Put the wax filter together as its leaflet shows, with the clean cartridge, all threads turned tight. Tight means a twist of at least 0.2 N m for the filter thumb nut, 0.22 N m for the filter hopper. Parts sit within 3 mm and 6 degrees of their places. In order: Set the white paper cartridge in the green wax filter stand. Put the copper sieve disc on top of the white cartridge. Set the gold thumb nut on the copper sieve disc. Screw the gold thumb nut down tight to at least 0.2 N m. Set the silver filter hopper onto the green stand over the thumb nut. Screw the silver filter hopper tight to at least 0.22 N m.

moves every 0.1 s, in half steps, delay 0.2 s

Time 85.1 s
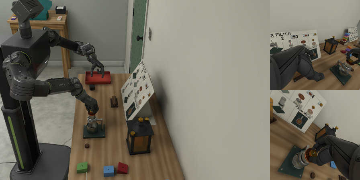C534 R453731535499600500600501493016t511526604i520555605m505554605r492534554l482533549e388658480 L454709598494571430400500508037t512495605i513427606m506463562r492467555l482468550e409711695

R499498503499560498500t508532484r500500498l500500498e546494531
R499496503499562498500t510532484m500483492r500500498
R499498503498562501500e556476546
R499498503498562501500t514532483i496485494m499482491r500500498l500501498e555462551
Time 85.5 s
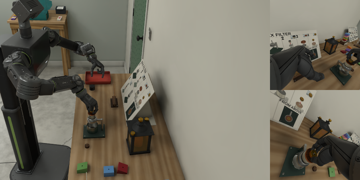C534 R453731536500600501593500462014t507527604i522553605m505554605r492533551l482533546e393659483 L454709598494571430400500508037t512495605i513427606m506463562r492467555l482468550e409711695

R498496501498562501500e557454563
R498496501498564501500t517532483m497481491r500501498e552442567
R498496501500564500500e551442576
R501496502500564500500t520531483i494484493m500484492l500501499e548444579
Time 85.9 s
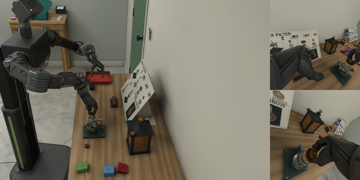C534 R453731536500600501575501434011t504529603i522552605m505554605r492533549l482534544e401655490 L454709598494571430400500508037t512495605i513427606m506463562r492467555l482468550e409711695

R501496502500564500500e540448575
R500496500498560501500t521531483i495482492m503486493r500501499e535458571
R500496500498556501500t522532483i496482493e529468562
R501496502500542500500t522532482i496481492
